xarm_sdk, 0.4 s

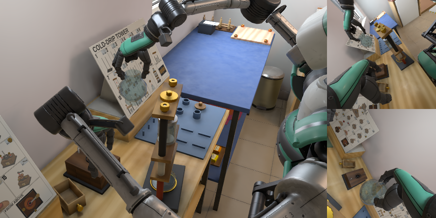R 566 10 1163, 7 -15 -99, 91 42 0, 45, tips 15 17 124, 24 76 125, 6 76 125, -10 42 56, -22 42 51. L 490 297 1099, 0 0 -100, -21 98 0, 50, tips 15 -2 124, 15 -91 125, 6 -43 75, -10 -40 66, -22 -39 59. Base. Camera 186 704 1565, 31 -78 -55, -92 -40 4
right.set_servo_cartesian([566.2, 9.7, 1162.7, 179.7, 9.7, 114.5])
right.set_gripper_position(395)
right.move_thumb(14.9, 16.7, 124.1)
right.move_index(24.0, 76.3, 125.1)
right.move_middle(6.1, 76.2, 125.1)
right.move_ring(-10.3, 42.0, 55.7)
right.move_little(-22.0, 42.0, 50.5)
left.set_servo_cartesian([490.3, 297.0, 1098.9, 179.9, -0.1, -168.1])
left.set_gripper_position(443)
left.move_thumb(15.2, -2.2, 124.1)
left.move_index(15.4, -91.0, 125.3)
left.move_middle(6.3, -43.3, 74.6)
left.move_ring(-9.8, -40.2, 65.9)
left.move_little(-21.7, -39.1, 59.1)
base.move(0.0, 0.0, 0.0)

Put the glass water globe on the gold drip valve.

right.set_servo_cartesian([503.2, 28.8, 1244.9, 180.0, 9.4, 110.0])
right.set_gripper_position(264)
right.move_thumb(16.9, 35.5, 120.3)
right.move_index(22.7, 65.5, 123.2)
right.move_middle(6.1, 66.5, 122.7)
right.move_ring(-10.5, 42.3, 55.6)
right.move_little(-21.4, 41.6, 50.6)
left.set_servo_cartesian([490.1, 297.1, 1098.6, 179.9, -0.1, -168.1])
left.set_gripper_position(441)
left.move_thumb(15.4, -2.4, 124.1)
left.move_index(15.3, -91.9, 125.3)
left.move_middle(6.3, -43.3, 73.8)
left.move_ring(-9.9, -40.5, 66.3)
left.move_little(-21.3, -39.4, 58.8)
base.move(-0.1, 0.0, 0.0)
